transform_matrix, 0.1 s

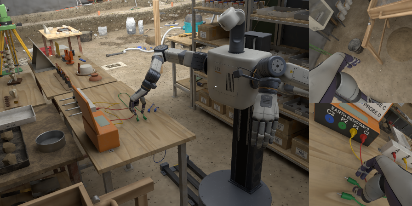R 418 -382 852, 3 6 -100, 90 -44 0, 25, tips 15 27 124, 24 67 126, 6 67 125, -10 40 66, -22 39 60. L 481 414 1073, -8 -14 -99, -83 -53 15, 96, tips 15 12 123, 21 -106 124, 4 -106 125, -13 -107 122, -28 -104 102. Base. Camera 1257 889 1600, -55 -73 -42, -78 63 -7
right matrix: 0.435 0.900 0.027 0.418 0.898 -0.435 0.063 -0.382 0.069 -0.003 -0.998 0.852; gripper: 0.025; thumb: 0.015 0.027 0.124; index: 0.024 0.067 0.126; middle: 0.006 0.067 0.125; ring: -0.010 0.040 0.066; little: -0.022 0.039 0.060
left matrix: 0.547 -0.833 -0.081 0.481 -0.834 -0.534 -0.142 0.414 0.075 0.145 -0.987 1.073; gripper: 0.096; thumb: 0.015 0.012 0.123; index: 0.021 -0.106 0.124; middle: 0.004 -0.106 0.125; ring: -0.013 -0.107 0.122; little: -0.028 -0.104 0.102
base: 0.000 0.000 0.000

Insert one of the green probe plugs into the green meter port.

right matrix: 0.419 0.908 0.033 0.417 0.905 -0.420 0.065 -0.380 0.073 0.003 -0.997 0.851; gripper: 0.026; thumb: 0.014 0.027 0.124; index: 0.024 0.068 0.125; ring: -0.010 0.040 0.065; little: -0.021 0.039 0.060
left matrix: 0.547 -0.833 -0.081 0.482 -0.834 -0.534 -0.142 0.414 0.075 0.145 -0.987 1.073
